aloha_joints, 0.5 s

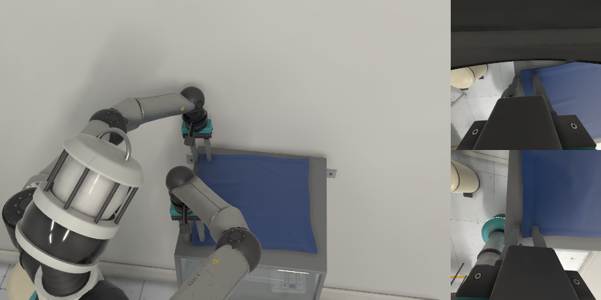R joints 85 -11 -105 75 -96 79 -141, 357 144 894, 8 -7 -99, 75 -65 10, 27. L joints 87 38 -115 39 -66 67 -135, 538 357 894, 8 -6 -99, 74 -66 10, 28. Torso joints 280. Camera -63 -511 2070, 42 53 -74, 79 -61 1
[1.515, 0.664, -2.002, 0.684, -1.159, 1.171, -2.350, 0.35, 1.478, -0.188, -1.827, 1.315, -1.682, 1.382, -2.458, 0.34, 0.280]

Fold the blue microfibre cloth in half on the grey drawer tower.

[1.505, 0.649, -2.000, 0.663, -1.156, 1.173, -2.356, 0.26, 1.475, -0.183, -1.829, 1.314, -1.682, 1.378, -2.464, 0.27, 0.279]
